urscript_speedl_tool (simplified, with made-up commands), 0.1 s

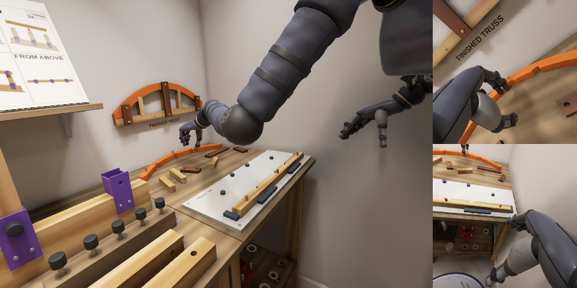R 444 196 631, -35 93 -15, -49 -4 87, 96, tips 15 -12 123, 21 106 124, 4 106 125, -13 107 122, -28 104 102. L -128 248 869, -21 96 16, 75 27 -60, 44, tips 16 -17 124, 24 -76 126, 6 -76 125, -10 -41 66, -22 -39 60. Camera 327, -2 28 96, 100 7 0

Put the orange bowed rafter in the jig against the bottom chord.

right: speedl(in_tool([0.000, 0.000, 0.000, 0.00, 0.00, 0.00]), a=5)
right: rq_move(0)
right: set_thumb([0.000, 0.000, 0.000])
right: set_index([0.000, 0.000, 0.000])
right: set_middle([0.000, 0.000, 0.000])
right: set_ring([0.000, 0.000, 0.000])
right: set_little([0.000, 0.000, 0.000])
left: speedl(in_tool([-0.013, -0.216, 0.124, 0.12, 0.02, 0.08]), a=5)
left: rq_move(137)
left: set_thumb([0.000, 0.000, 0.000])
left: set_index([0.000, 0.000, 0.000])
left: set_middle([0.000, 0.000, 0.000])
left: set_ring([0.000, 0.000, 0.000])
left: set_little([0.000, 0.000, 0.000])
